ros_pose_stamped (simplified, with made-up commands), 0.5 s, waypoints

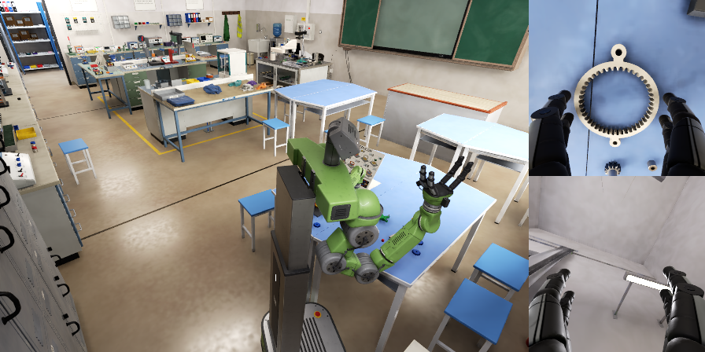R 325 -238 763, -9 -8 99, -99 -8 -9, 126, tips 18 -74 147, 18 74 147, -18 74 147, -18 -74 147. L 489 540 24, -1 0 -100, -56 83 0, 126, tips 18 74 147, 18 -74 147, -18 -74 147, -18 74 147. Base. Camera -426 -949 1233, 17 84 -51, 98 -19 0
right_pose: {position: {x: 0.3254, y: -0.2379, z: 0.7633}, orientation: {x: -0.003, y: -0.059, z: 0.734, w: 0.676}}
right_gripper: {position: 0.1261}
right_thumb: {thumb_x: 0.0184, thumb_y: -0.0739, thumb_z: 0.1466}
right_index: {index_x: 0.0184, index_y: 0.0738, index_z: 0.1467}
right_middle: {middle_x: -0.0184, middle_y: 0.0738, middle_z: 0.1467}
right_ring: {ring_x: -0.0184, ring_y: -0.0738, ring_z: 0.1467}
left_pose: {position: {x: 0.4891, y: 0.5401, z: 0.0242}, orientation: {x: 0.294, y: -0.956, z: 0.001, w: 0.004}}
left_gripper: {position: 0.1261}
left_thumb: {thumb_x: 0.0184, thumb_y: 0.0737, thumb_z: 0.1470}
left_index: {index_x: 0.0184, index_y: -0.0736, index_z: 0.1470}
left_middle: {middle_x: -0.0184, middle_y: -0.0742, middle_z: 0.1467}
left_ring: {ring_x: -0.0184, ring_y: 0.0740, ring_z: 0.1468}
base: {forward: 0.0000, left: 0.0000, turn_left: 0.000}

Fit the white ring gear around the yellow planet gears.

right_pose: {position: {x: 0.3255, y: -0.2384, z: 0.7632}, orientation: {x: -0.003, y: -0.060, z: 0.734, w: 0.676}}
right_thumb: {thumb_x: 0.0184, thumb_y: -0.0738, thumb_z: 0.1467}
right_index: {index_x: 0.0184, index_y: 0.0736, index_z: 0.1467}
right_middle: {middle_x: -0.0184, middle_y: 0.0736, middle_z: 0.1467}
right_ring: {ring_x: -0.0184, ring_y: -0.0736, ring_z: 0.1467}
left_pose: {position: {x: 0.4886, y: 0.5394, z: 0.0125}, orientation: {x: 0.294, y: -0.956, z: 0.000, w: 0.002}}
left_thumb: {thumb_x: 0.0184, thumb_y: 0.0736, thumb_z: 0.1470}
left_index: {index_x: 0.0184, index_y: -0.0742, index_z: 0.1471}
left_middle: {middle_x: -0.0184, middle_y: -0.0741, middle_z: 0.1468}
left_ring: {ring_x: -0.0184, ring_y: 0.0739, ring_z: 0.1469}
base: {forward: -0.0001, left: 0.0001, turn_left: 0.000}
